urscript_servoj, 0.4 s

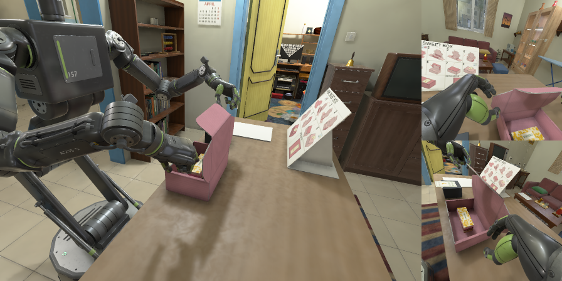R joints 47 33 -28 77 79 -79 -16, 545 -177 923, -20 31 -93, 75 66 6, 26, tips 15 26 124, 24 67 125, 6 67 125, -10 40 66, -21 39 59. L joints 31 35 -12 96 65 -56 33, 578 190 994, 18 -75 -63, -98 -8 -17, 29, tips 15 -26 124, 24 -70 125, 6 -70 125, -10 -40 65, -21 -39 59. Torso joints 419. Base. Camera 762 -591 1240, -26 85 -45, 95 32 5
servoj([0.8163, 0.5716, -0.4907, 1.3497, 1.3715, -1.3715, -0.2794]) # right
rq_move(186) # right
set_thumb([0.015, 0.026, 0.124]) # right
set_index([0.024, 0.067, 0.125]) # right
set_middle([0.006, 0.067, 0.125]) # right
set_ring([-0.010, 0.040, 0.066]) # right
set_little([-0.021, 0.039, 0.059]) # right
servoj([0.5339, 0.6040, -0.2162, 1.6797, 1.1415, -0.9770, 0.5694]) # left
rq_move(177) # left
set_thumb([0.015, -0.026, 0.124]) # left
set_index([0.024, -0.070, 0.125]) # left
set_middle([0.006, -0.070, 0.125]) # left
set_ring([-0.010, -0.040, 0.065]) # left
set_little([-0.021, -0.039, 0.059]) # left
set_torso([0.419])
set_base([0.000, 0.000, 0.0000])

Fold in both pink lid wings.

servoj([0.6869, 0.6286, -0.2888, 1.3813, 1.3807, -1.1832, 0.2428]) # right
set_middle([0.006, 0.068, 0.125]) # right
set_little([-0.021, 0.040, 0.059]) # right
servoj([0.6477, 0.5552, -0.2299, 1.3799, 1.2525, -1.0204, 0.5046]) # left
rq_move(173) # left
set_thumb([0.015, -0.024, 0.124]) # left
set_index([0.023, -0.070, 0.125]) # left
set_middle([0.006, -0.070, 0.126]) # left
set_ring([-0.010, -0.040, 0.066]) # left
set_little([-0.021, -0.039, 0.060]) # left
